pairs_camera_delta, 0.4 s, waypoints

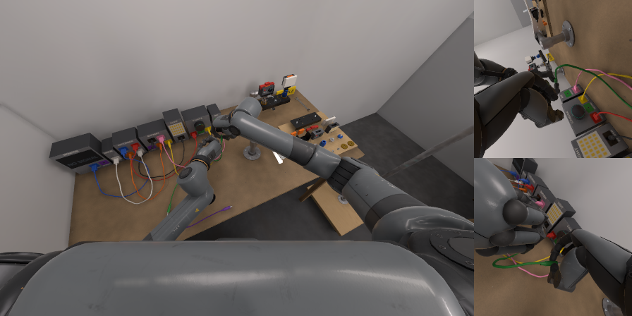R -69 -92 710, -5 53 85, -85 -47 24, 0, tips 15 35 107, 24 53 109, 6 45 63, -14 43 57. L -128 -61 646, -47 -51 72, -87 41 -28, 14, tips 20 -26 124, 25 -68 125, 6 -45 116, -12 -33 68. Base. Head 0 58. Camera 1485, 0 -53 -85

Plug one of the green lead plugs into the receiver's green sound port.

R: position x=-36 y=-29 z=+18 rotation rx=-0.1 ry=-11.9 rz=-18.1 thumb thumb_x=+3 thumb_y=+11 thumb_z=-5 index index_x=-1 index_y=-11 index_z=-7 middle middle_x=+0 middle_y=+0 middle_z=+0 ring ring_x=+0 ring_y=+0 ring_z=+0 | L: position x=+16 y=-23 z=+28 rotation rx=+9.5 ry=-3.5 rz=+2.3 grip=+1 thumb thumb_x=+0 thumb_y=+0 thumb_z=+0 index index_x=+0 index_y=-1 index_z=+0 middle middle_x=+0 middle_y=+0 middle_z=+0 ring ring_x=+0 ring_y=+0 ring_z=+0 | base forward=+0 left=+0 turn_left=+0.0
